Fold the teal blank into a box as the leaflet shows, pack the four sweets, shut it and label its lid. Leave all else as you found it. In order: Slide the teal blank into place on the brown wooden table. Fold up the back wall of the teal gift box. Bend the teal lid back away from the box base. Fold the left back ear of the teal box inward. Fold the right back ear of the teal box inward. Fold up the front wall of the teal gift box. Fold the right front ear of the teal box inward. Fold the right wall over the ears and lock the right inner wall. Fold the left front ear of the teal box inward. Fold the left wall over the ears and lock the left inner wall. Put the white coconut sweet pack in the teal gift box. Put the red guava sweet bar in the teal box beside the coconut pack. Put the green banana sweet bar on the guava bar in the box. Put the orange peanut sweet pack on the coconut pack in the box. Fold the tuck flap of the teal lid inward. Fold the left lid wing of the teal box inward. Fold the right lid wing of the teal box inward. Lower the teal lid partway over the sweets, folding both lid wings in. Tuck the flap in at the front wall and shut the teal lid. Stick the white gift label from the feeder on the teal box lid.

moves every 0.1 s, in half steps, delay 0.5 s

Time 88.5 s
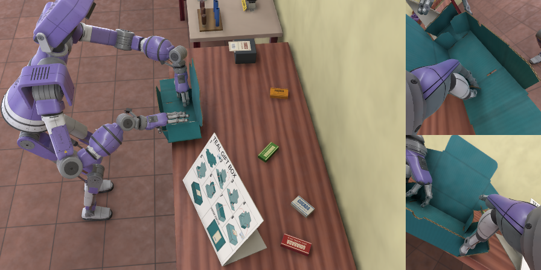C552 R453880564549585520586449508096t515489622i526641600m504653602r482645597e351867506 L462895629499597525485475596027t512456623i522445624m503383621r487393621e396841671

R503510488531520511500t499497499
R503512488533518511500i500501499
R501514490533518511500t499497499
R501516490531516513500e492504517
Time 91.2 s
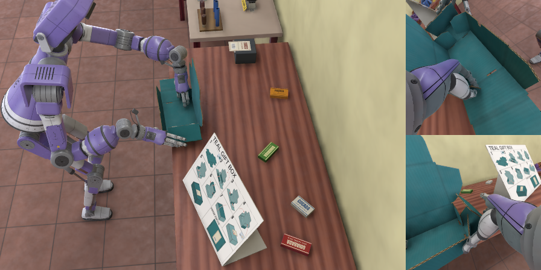C552 R452885558549570552581486443096t510494623i527646594m504653602r487613621e340876525 L462895630499597525485475596027t512456623i522445624m503383621r487393621e396841671

R504502504498496504500r500496500
R505504506495488514500r500496500
R505506510490482517500r500496500
R505506510487478515500r501496500
R505504512483474509500r501496499
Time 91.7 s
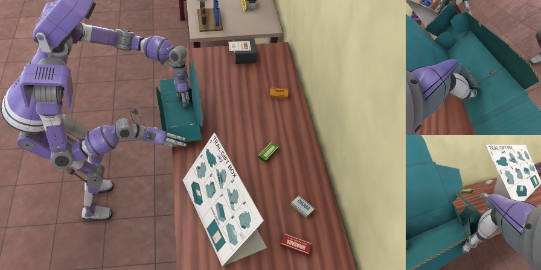C552 R452886558548570552581486444096t512496624i527646594m504653602r487605622e339876525 L462895630499597525485475596027t512456623i522445624m503383621r487393621e396841671

R507502513482474502500t502502500r502496499
R507500513482474498500r502496499
R505500512482474494500t501502501r501498500
R505500510484478495500r500501501
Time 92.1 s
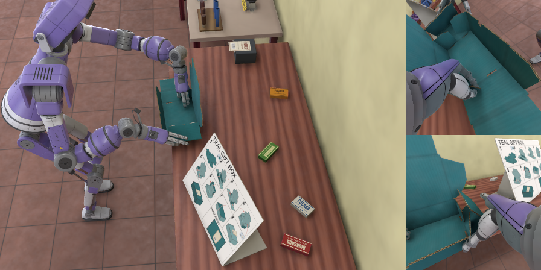C552 R452887560535578552588491454096t512497625i527646594m504653602r487601622e346873518 L462895629499597525485475596027t512456623i522445624m503384621r487393621e396841671

Rr499503501
Rr498503501
Rr497504501
Rr499502500
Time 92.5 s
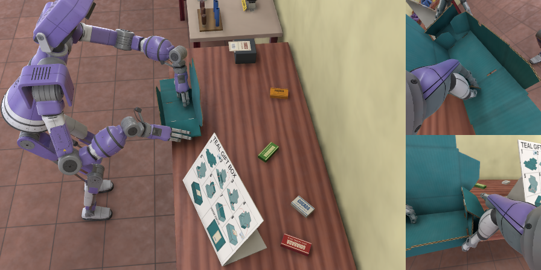C552 R453887562526584547595485474096t513498625i527646594m504653602r489596621e352870511 L462895629499597525485475596027t512456623i522445624m503383621r487393621e396841671

Rr501500499
Rt501502500r502498499
R504502502496496500500i500501499r502498499
R511500509488486501500r502497500
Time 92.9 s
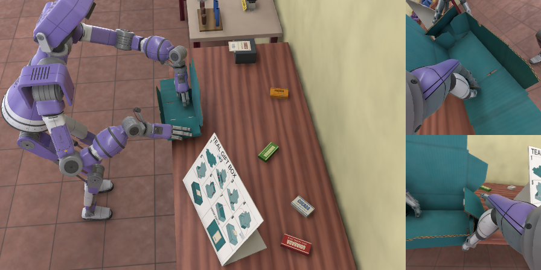C552 R453887562525585546596483479096t513499625i527646594m504653602r487599622e353869509 L462895630499597525485475596027t512456623i522445624m503383621r487393621e396841671

R517498513480480500500r502497500
R517498513476476500500r502499500
R513502515476476500500r501502500
R511504515474478500500r500502500
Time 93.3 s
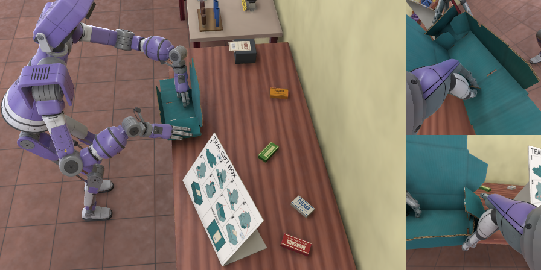C552 R453887562525586545596483480096t513499625i527646594m504653602r487599621e354868509 L462895630499597525485475596027t512456623i522445624m503383621r487393621e396841671

R509504517474480498500
R507506517474482498500
R505508516474482500500
R503508516472482500500
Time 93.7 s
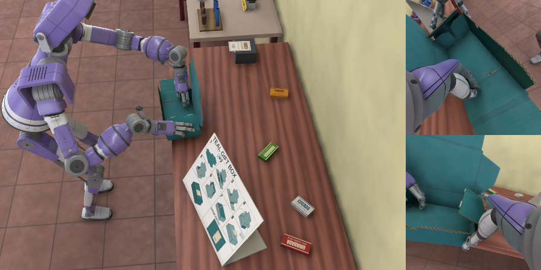C552 R456887564518592534598481499096t513499625i527646594m504653602r489597621e362865506 L462895629499597525485475596027t512456623i522445624m503384621r487393621e396841671

R503508514476484498500
Rm501499501r499502500
Rm502498503r498503500
Rm503498503
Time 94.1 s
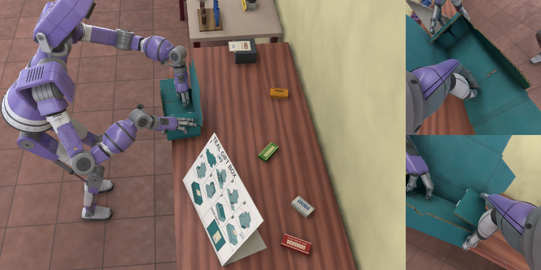C552 R456888567516597519597481516096t513499625i527646594m504653602r488598621e369862507 L462895629499597525484475596027t512456623i522445624m503384621r487393621e396841671

Rm504497503r499503500
Rm504497503r501502500
Rm503497504r502501500
Ri498494507r504498500
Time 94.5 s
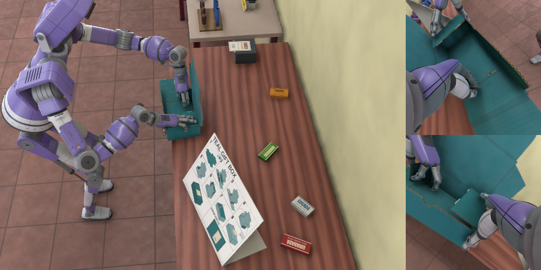C552 R457888568516598509595482524096t513499625i527646594m503654601r487599622e372862507 L462895629499597525484475596027t512456623i522445624m503384621r487393621e396841671

Ri497495507m500498503r504497500
Ri498494507m498499501r504496500
Ri499494506m496503496
Ri499495505m495502497r502496500
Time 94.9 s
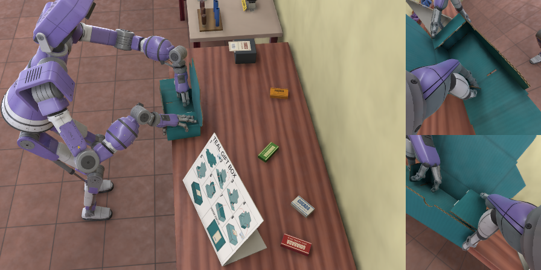C552 R457888568516598509595482524096t513499625i527646594m506653602r487601622e372862507 L462895629499597525484475596027t512456623i522445624m503384621r487393621e396841671

Ri499495504m494502496
Ri499496504m500500499r501496500
R499504506500498502500m503499502r500497500
hold
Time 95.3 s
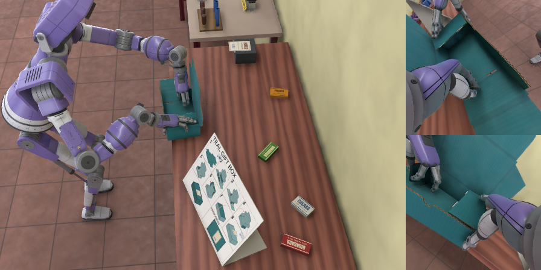C552 R457888567516598509595482524096t513499625i524640602m506653603r488600622e372862507 L462895629499597525484475596027t512456623i522445624m503384621r487393621e396841671

R500504504
hold
hold
R498504504m500501498r501502501
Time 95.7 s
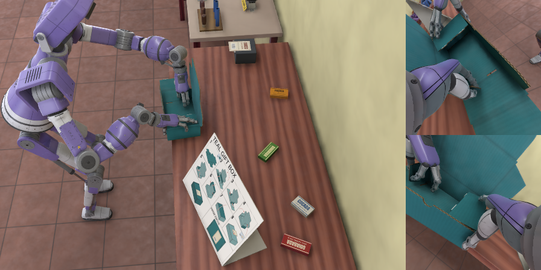C552 R457888568516598509595482524096t513500625i524636605m502655599r488598621e372862508 L462895629499597525485475596027t512456623i522445624m503384621r487393621e396841671

R496504502r502503501
Rm500502497
Rt498502501m500504495r503501500
Rt496504500m500505494r503499500
Rt496504500m500504494r503497499
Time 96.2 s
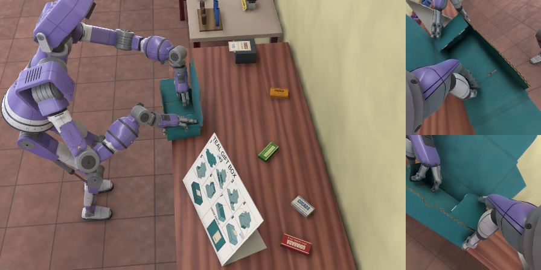C552 R457888568516598509595482525096t513500625i523635606m504654602r487598621e372862507 L462895629499597525485475596027t512456623i522445624m503384621r487393621e396841671

Rt496504500m500501499
Rt496503500i500495504r503496499
Ri499489509r503495500
Rt498503500m500499501r503494501
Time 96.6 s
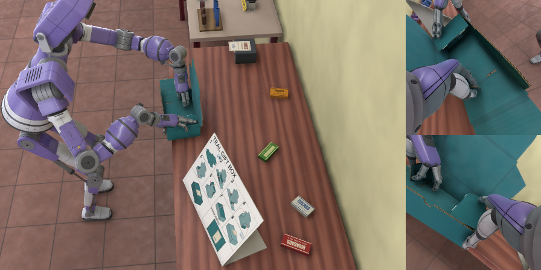C552 R456888568516598509595482524096t512501626i524635606m504656599r487601622e371862507 L462895629499597525485475596027t512456623i522445624m503384621r487393621e396841671

Rt499503500i499494505r503493502
Rt500504500i499499501m500498502
Ri499501499m500498502r503494502
Ri498502499
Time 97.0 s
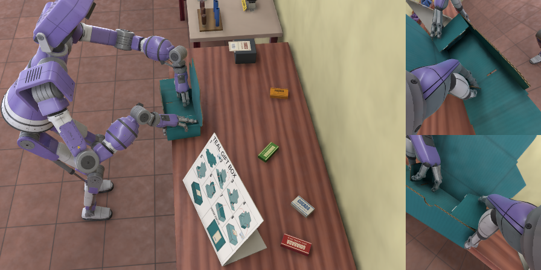C552 R456889568516598509595482524096t509503625i524633608m504657598r487600621e371862507 L462895630499597525485475596027t512456623i522445624m503384621r487393621e396841671

hold
hold
hold
hold
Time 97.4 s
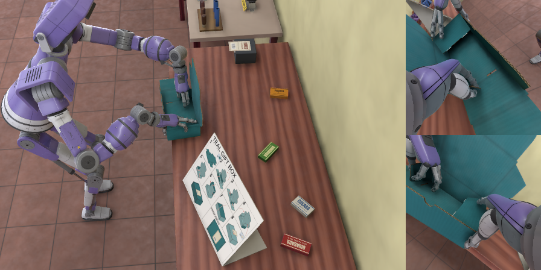C552 R456888568516598509595482524096t509504625i523629612m504654601r488598622e371862507 L462895629499597525485475596027t512456623i522445624m503384621r487393621e396841671

Rt489486495i500492505r500502499
Rt485483493i500493505r499503498
Rr500504497
Rr501505497
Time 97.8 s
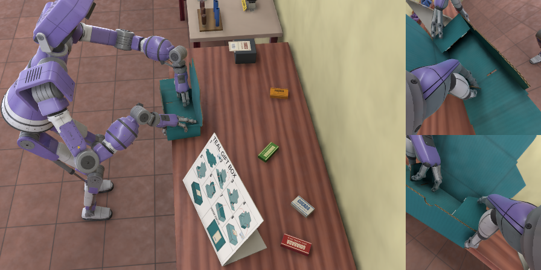C552 R456889568516598509595482524096t509504625i523630610m504653602r488598623e371862507 L462895629499597525485475596027t512456623i522445624m503384621r487393621e396841671

Rr502504498
R502502502t499499500r503503500
Rr504500502
Ri499497502r505495503
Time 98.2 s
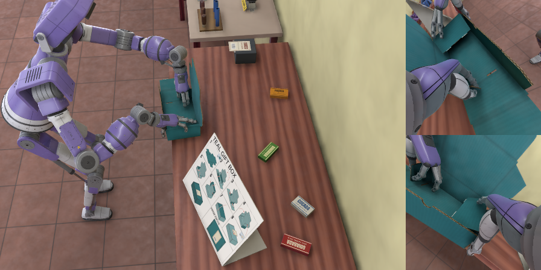C552 R456889568516598509595482524096t498491620i523627613m504653602r486599621e371862507 L462895630499597525485475596027t512456623i522445624m503384621r487393621e396841671

Rr505494503
hold
Rr503495501
Rr503496500
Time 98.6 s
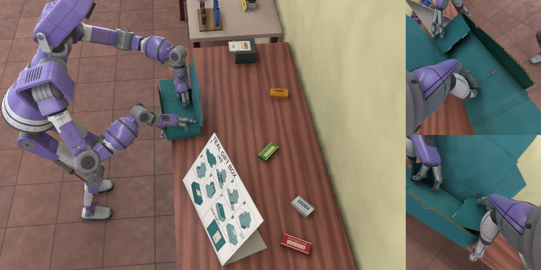C552 R456889568516598509595482524096t494487618i523627613m504653602r487601620e371862507 L462895629499597525485475596027t512456623i522445624m503384621r487393621e396841671

Rr502498499
Rr501501498
Rr501503497
Rr501503497
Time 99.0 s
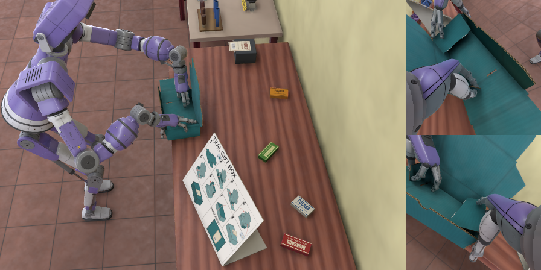C552 R457888567516598509595482524096t494487618i524625614m504653602r488598622e371862507 L462895629499597525485475596027t512456623i522445624m503384621r487393621e396841671

Rr501503498
Rr501502500
Rr502499502
Rr502494503
Rr503494503
Rr503494503
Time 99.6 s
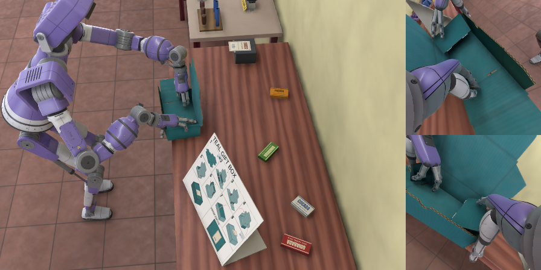C552 R456889568516598509595482524096t493487618i523626614m504653602r487600620e371862507 L462895630499597525485475596027t512456623i522445624m503384621r487393621e396841671

Rr503496502
Rt512496501i501501499r503497501
Rt514506505r503499499
Rt514509505i499494504r503503497
Rt510508503i498494504r503506496
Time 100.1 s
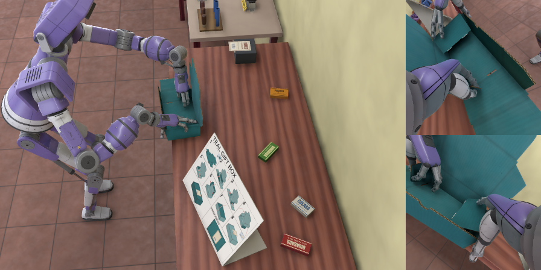C552 R456888568516598509595482524096t494487618i523625614m504653602r487598623e371862507 L462895630499597525485475596027t512456623i522445624m503384621r487393621e396841671

Rt505503501r502506496
Rt499500499
Rt494500499i499497502r502503499
Rt495501500r501501501
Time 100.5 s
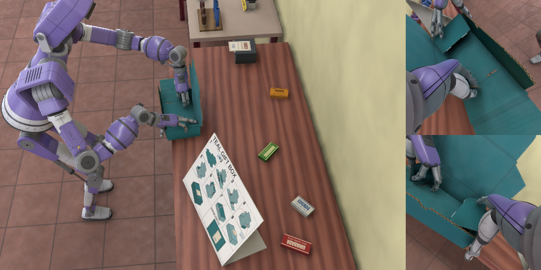C552 R456888567516598509595482524096t506489622i524627613m504653602r488598622e371862507 L462895629499597525485475596027t512456623i522445624m503384621r487393621e396841671

Rt497502500r501496503
hold
hold
hold
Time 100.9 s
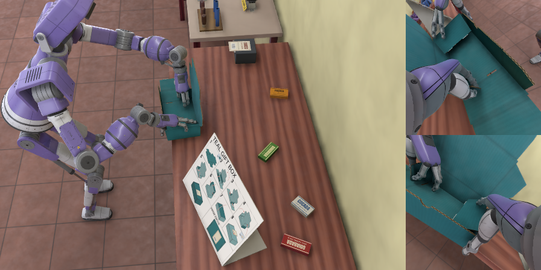C552 R456889568515598509595483524096t508491622i523624615m504653602r488601619e371862507 L462895629499597525484475596027t512456623i522445624m503384621r487393621e396841671

hold
R496498498513498507500
R491492493527498514500
R489488491535496517500
